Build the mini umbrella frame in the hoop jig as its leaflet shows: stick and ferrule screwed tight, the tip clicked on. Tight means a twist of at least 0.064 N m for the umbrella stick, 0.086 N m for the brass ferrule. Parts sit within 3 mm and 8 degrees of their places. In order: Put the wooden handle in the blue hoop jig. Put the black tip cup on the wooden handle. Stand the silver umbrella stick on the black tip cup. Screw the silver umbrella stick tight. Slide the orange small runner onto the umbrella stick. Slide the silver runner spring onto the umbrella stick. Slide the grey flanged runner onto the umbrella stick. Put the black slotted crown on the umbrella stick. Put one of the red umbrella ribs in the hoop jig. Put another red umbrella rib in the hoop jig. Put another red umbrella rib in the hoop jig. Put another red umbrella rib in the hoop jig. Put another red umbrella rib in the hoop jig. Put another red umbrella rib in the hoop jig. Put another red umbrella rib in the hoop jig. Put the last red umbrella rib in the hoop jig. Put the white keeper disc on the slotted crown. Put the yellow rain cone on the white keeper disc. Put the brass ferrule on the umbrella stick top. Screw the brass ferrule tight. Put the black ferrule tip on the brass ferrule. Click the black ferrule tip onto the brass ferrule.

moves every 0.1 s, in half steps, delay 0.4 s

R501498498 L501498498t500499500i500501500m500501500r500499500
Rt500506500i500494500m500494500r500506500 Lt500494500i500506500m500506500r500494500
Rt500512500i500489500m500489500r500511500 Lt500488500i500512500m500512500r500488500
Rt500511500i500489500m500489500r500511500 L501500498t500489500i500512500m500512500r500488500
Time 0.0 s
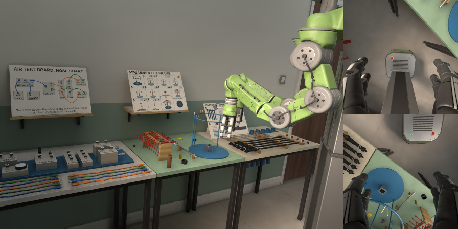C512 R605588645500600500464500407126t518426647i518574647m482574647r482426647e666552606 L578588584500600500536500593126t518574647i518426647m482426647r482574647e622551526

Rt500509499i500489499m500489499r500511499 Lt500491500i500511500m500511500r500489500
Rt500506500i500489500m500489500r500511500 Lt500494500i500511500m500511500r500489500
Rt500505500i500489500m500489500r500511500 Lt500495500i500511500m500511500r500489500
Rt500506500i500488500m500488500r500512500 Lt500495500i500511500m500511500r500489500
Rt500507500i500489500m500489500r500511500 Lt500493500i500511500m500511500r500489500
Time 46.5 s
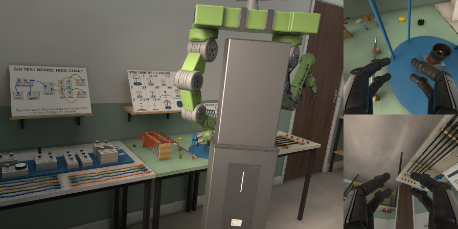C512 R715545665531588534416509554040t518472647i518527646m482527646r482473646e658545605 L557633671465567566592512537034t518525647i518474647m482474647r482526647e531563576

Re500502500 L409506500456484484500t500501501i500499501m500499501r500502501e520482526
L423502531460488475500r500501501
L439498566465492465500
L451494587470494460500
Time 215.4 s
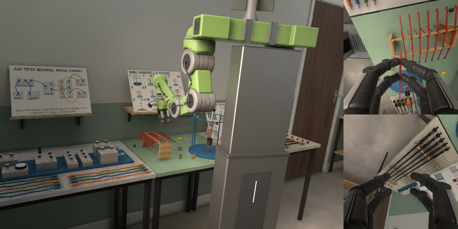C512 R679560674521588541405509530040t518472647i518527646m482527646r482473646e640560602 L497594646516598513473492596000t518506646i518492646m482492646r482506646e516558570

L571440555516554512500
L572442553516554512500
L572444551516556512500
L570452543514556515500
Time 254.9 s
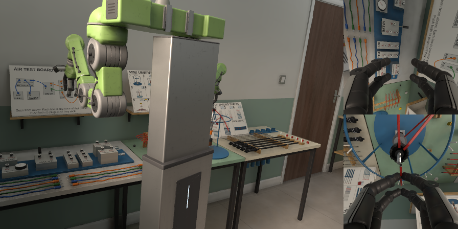C512 R568573701486595526413500451000t518494646i518508646m482505645r482495645e544537619 L374550588479593531448463577040t518528647i518472646m482472647r482528646e421541520

hold
hold
R500500494
hold
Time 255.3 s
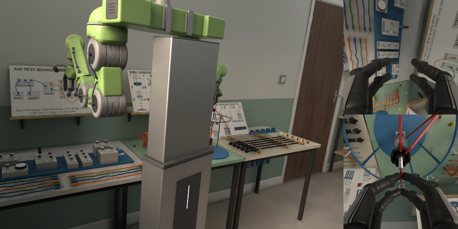C512 R569576701485596526413500451000t518494646i518508646m482505645r482495645e544538618 L374550588479593531448463577040t518528647i518472646m482472647r482528646e421541520

R502502492
R504502493
R502504494
R499504498
R496504499
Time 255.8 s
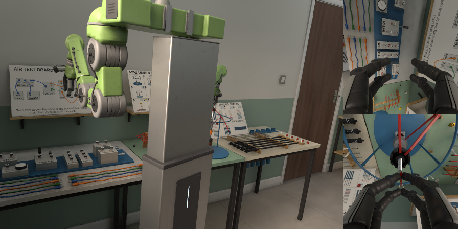C512 R569577700486595526413500451000t518494646i518508646m482505645r482495645e544539618 L374550588479593531448463577040t518528647i518472646m482472647r482528646e421541520

R498502499
hold
hold
hold
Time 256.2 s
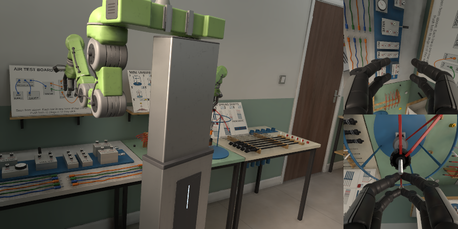C512 R569578700486595526413500451000t518494646i518508646m482505645r482495645e544540617 L374550588479593531448463577040t518528647i518472646m482472647r482528646e421541520

Rt500507497i500489495m500490495r500511495
Rt500501500i500499500m500499500r500501500
Rt500499500i500501500m500501500r500499500
Rt500498500i500501500m500501500r500498500
Rt500498499i500502499m500502499r500498499
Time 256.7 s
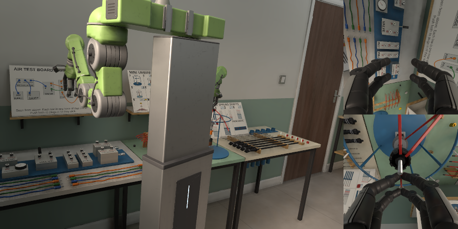C512 R569578700486595526413500451000t518494646i518508646m482505645r482495645e544540618 L374550588479593531448463577040t518528647i518472646m482472647r482528646e421541520

Rt500498500
Ri500502500r500499500
Rt500498500m500503500r500498500
Rt500498500m500503501r500497501
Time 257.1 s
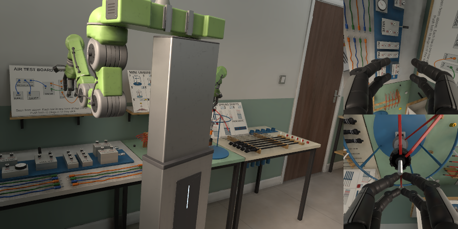C512 R569578700486595526413500451003t518491646i518510646m482507646r482492646e544540618 L374550588479593531448463577040t518528647i518472646m482472647r482528646e421541520

Rm500503501r500497501
R499494496m500502501
R502488494t500499501m500502501
R498476491500502500500
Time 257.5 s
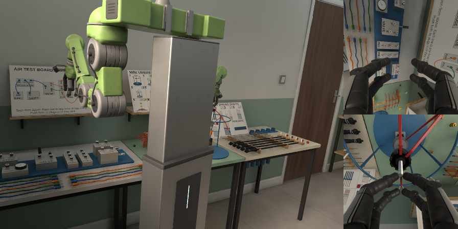C512 R569578700486595526413500451007t518489646i518512646m482509645r482491645e544540618 L374550588479593531448463577040t518528647i518472646m482472647r482528646e421541520

R493462486
R474462481498508501500t500498500i500502500m500502500r500497500
R445472473496516501500
R422494467494524500500
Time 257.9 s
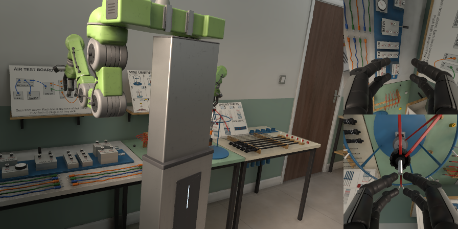C512 R569577700486595526413500451008t518488647i518512646m482512646r482488646e544539617 L374550588479593531448463577040t518528647i518472646m482472647r482528646e421541520

R407518461495528503500
R403538458495530503500
R404548455497532503500
R406550455497534503500
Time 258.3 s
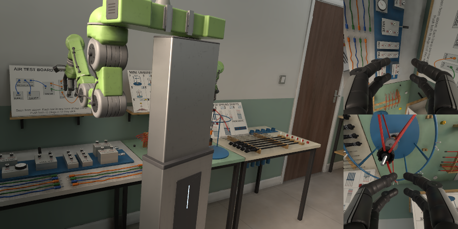C512 R561571696488596526409500459012t518486647i518513646m482513646r482486646e541540616 L374550588479593531448463577040t518528647i518472646m482472647r482528646e421541520

R409552454497534503500
R408552456497536503500
R406552455499538502500
R406550455499542502500
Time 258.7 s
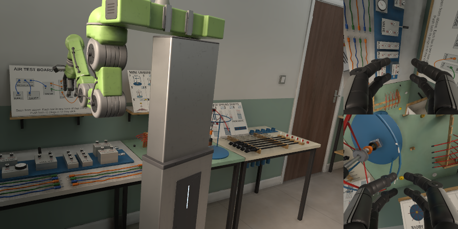C512 R542579687492596526402498480012t518486647i518514646m482514646r482486646e529552606 L374550588479593531448463577040t518528647i518472646m482472647r482528646e421541520

R407550453499550504500
R408550456498554506500
R410550456498556506500
R408550456499556504500
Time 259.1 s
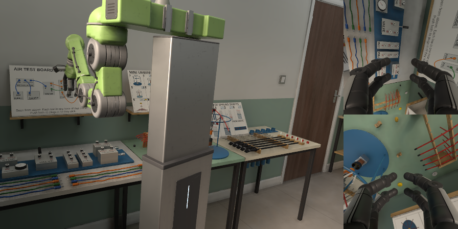C512 R522590678499596527400496508012t518486647i518514646m482514646r482486646e518564595 L374550588479593531448463577040t518528647i518472646m482472647r482528646e421541520

R408550456499552504500
R408548456499546504500
R411548454499542504500
R411548454501540504500
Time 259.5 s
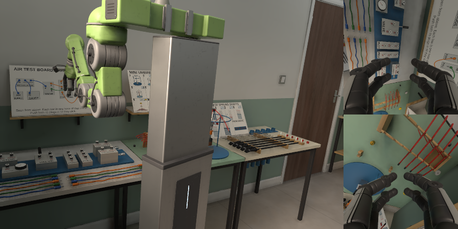C512 R503600669506597525411494546012t518486647i518514646m482514646r482486646e510572585 L374550588479593531448463577040t518528647i518472646m482472647r482528646e421541520

R412548457501540504500
R427540464501534504500
R447528474499524504500
R470516482499514504500
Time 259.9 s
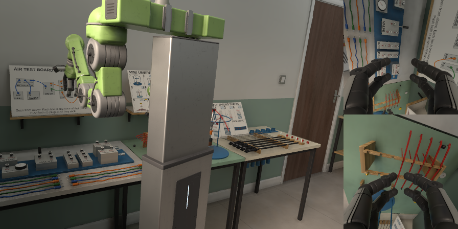C512 R484611660513597522431493572012t518486647i518514646m482514646r482486646e504575579 L374550588479593531448463577040t518528647i518472646m482472647r482528646e421541520

R488506491
hold
hold
hold
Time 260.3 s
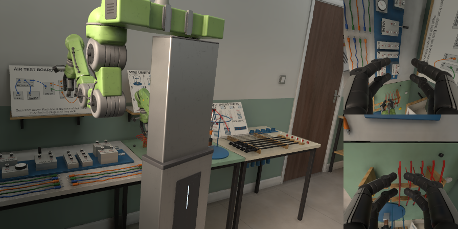C512 R470619654516597519449492585012t518486647i518514646m482514646r482486646e500577578 L374550588479593531448463577040t518528647i518472646m482472647r482528646e421541520

hold
hold
R502500501
hold
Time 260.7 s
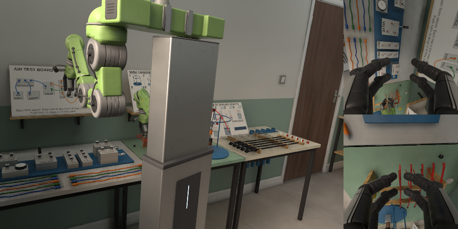C512 R469620653515597519450491586012t518486647i518514646m482514646r482486646e500577578 L374550588479593531448463577040t518528647i518472646m482472647r482528646e421541520

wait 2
R504508501
R506520502500502500500
R509530504
R509532506
R507528504
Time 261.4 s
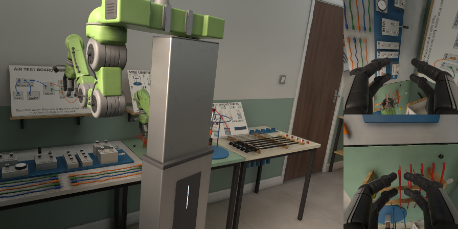C512 R469620653515597519450491586012t518486647i518514646m482514646r482486646e500577578 L374550588479593531448463577040t518528647i518472646m482472647r482528646e421541520

R504518501
R502508499
hold
hold
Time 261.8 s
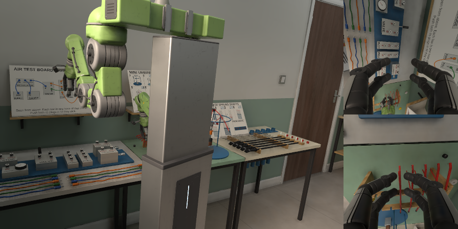C512 R471626655516597518451492587012t518486647i518514646m482514646r482486646e500578578 L374550588479593531448463577040t518528647i518472646m482472647r482528646e421541520

Rt500503500i500498500m500498500r500502500
Rt500505500i500496500m500495500r500504500
Rt500505500
Rt500505500i500496500m500495500r500504500
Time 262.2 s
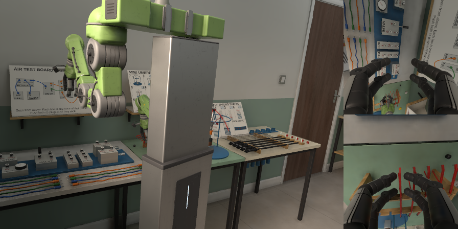C512 R471628655516597518451492587012t518486647i518514646m482514646r482486646e501578578 L374550588479593531448463577040t518528647i518472646m482472647r482528646e421541520

Rt500505500i500496500m500495500r500504500
Rt500505500i500496500m500495500r500504500
Rt500500499i500501500m500500499r500505500
Rt500504498i500495498m500494497r500504498
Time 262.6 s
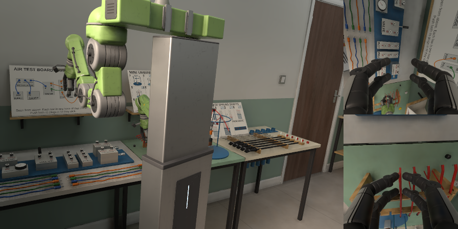C512 R471628655515597518451492587004t518490647i518511646m482510646r482489646e501578578 L374550588479593531448463577040t518528647i518472646m482472647r482528646e421541520

Rt500510495i500487494m500487493r500511494
Rt500514493i500480490m500480490r500517490
Rt500514493i500480490m500479490r500518491
Rm500480490
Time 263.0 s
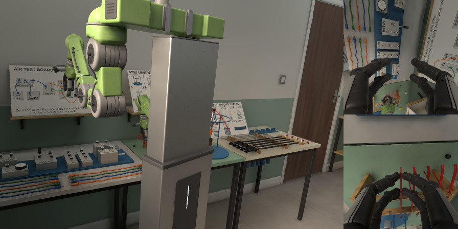C512 R471628655515597518451492587002t518492647i518510647m482509647r482491647e501578578 L374550588479593531448463577040t518528647i518472646m482472647r482528646e421541520

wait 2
R502492499
R504484499
R510464503498502499500
R515442506497502497500
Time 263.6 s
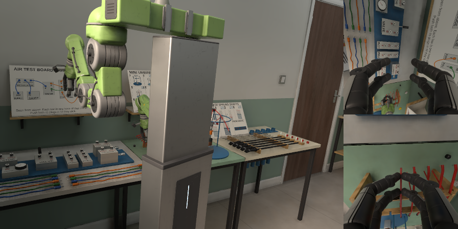C512 R471628655515597518451492586000t518494646i518508646m482507646r482493646e501578578 L374550588479593531448463577040t518528647i518472646m482472647r482528646e421541520

R518420509493502496500
R522406512491504496500
R528402518493506496500
R538406522495506497500
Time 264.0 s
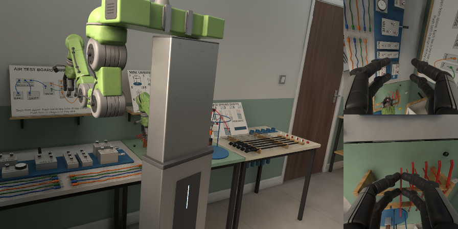C512 R473623655516597518451492587000t518494646i518508646m482507646r482492646e501578578 L374550588479593531448463577040t518528647i518472646m482472647r482528646e421541520

R552412530498508499500
R564418539502510501500
R571422543505512503500
R573426544505512503500
